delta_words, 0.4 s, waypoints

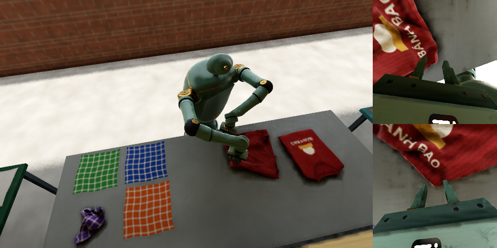R 270 1082 544, -1 100 -1, 92 0 -40, 40. L 241 1079 729, 0 100 0, -87 0 50, 40. Base. Camera 1955, -3 78 62, 100 4 0

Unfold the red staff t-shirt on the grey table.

R left 1 up 59 near 17 cw 26 L left 3 up 58 near 3 cw 23 B500500500
